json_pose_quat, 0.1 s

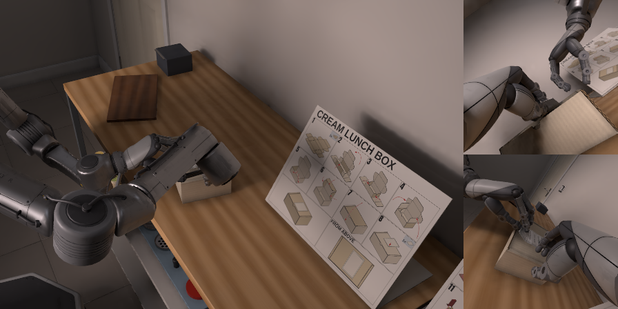R 686 -143 94, 6 31 -95, 18 93 32, 32, tips 15 27 134, 25 75 136, 7 75 135, -11 76 132. L 634 -55 97, 88 5 -48, -48 5 -87, 0, tips 17 -44 134, 26 -55 135, 7 -56 134, -12 -52 131. Base. Camera 418 -1110 920, 26 75 -60, 94 -33 0
{"right": {"position": [0.686, -0.143, 0.094], "rotation": [0.016, 0.092, 0.983, 0.160], "gripper": 0.032, "thumb": [0.015, 0.027, 0.134], "index": [0.025, 0.075, 0.136], "middle": [0.007, 0.075, 0.135], "ring": [-0.011, 0.076, 0.132]}, "left": {"position": [0.634, -0.055, 0.097], "rotation": [0.385, -0.602, 0.615, -0.334], "gripper": 0.000, "thumb": [0.017, -0.044, 0.134], "index": [0.026, -0.055, 0.135], "middle": [0.007, -0.056, 0.134], "ring": [-0.012, -0.052, 0.131]}, "base": [0.000, 0.000, 0.000]}

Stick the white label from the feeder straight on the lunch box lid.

{"right": {"position": [0.685, -0.145, 0.084], "rotation": [0.015, 0.092, 0.980, 0.174], "gripper": 0.043, "thumb": [0.014, 0.021, 0.134], "index": [0.025, 0.081, 0.136], "middle": [0.007, 0.081, 0.135], "ring": [-0.011, 0.082, 0.132]}, "left": {"thumb": [0.018, -0.063, 0.126], "index": [0.022, -0.043, 0.130], "middle": [0.006, -0.052, 0.133], "ring": [-0.011, -0.049, 0.129]}}
